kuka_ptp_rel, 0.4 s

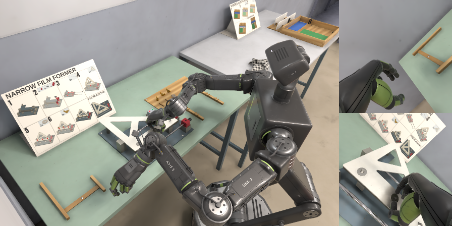R joints 74 13 -75 94 37 -108 93, 527 -27 84, 0 0 -100, 90 -43 0, 10, tips 17 29 108, 18 62 108, 6 44 68, -10 41 61, -22 40 54. L joints 78 48 -71 96 35 -99 80, 585 340 137, 9 16 -98, -71 -68 -18, 43, tips 15 -18 124, 24 -75 126, 6 -76 125, -10 -40 66, -21 -39 59. Torso joints 365. Base. Camera 389 834 980, 6 -74 -67, -99 -13 5

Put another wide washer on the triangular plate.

R: PTP_REL {A1 -0.41, A2 0.12, A3 0.09, A4 -0.21, A5 0.08, A6 0.42, A7 -0.12}
R: GRIP(5.9)
L: GRIP(42.5)
